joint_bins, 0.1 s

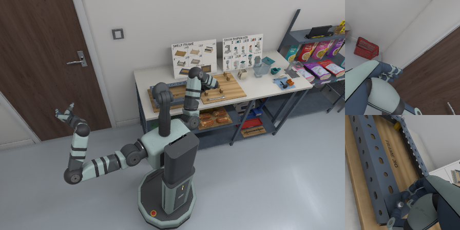R joints 149 21 -75 116 -65 -14 -53, 332 -485 883, -1 0 -100, 99 17 -1, 12, tips 14 22 90, 14 57 92, 6 36 63, -8 34 55. L joints 159 83 79 125 85 21 61, 463 396 1182, 93 -38 -5, -34 -88 34, 81, tips 13 10 103, 18 -89 104, 3 -89 105, -11 -90 102. Torso joints 599. Base. Camera -500 394 2081, 50 -40 -77, -59 -81 4

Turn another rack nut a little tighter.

127 130 129 125 126 125 125 23 128 128 128 128 128 128 128 128 128 128 128 128 128 128 128 128 128 128 128 255 128 128 128 128 128 128 128 128 128 128 128 128 128 128 128 128
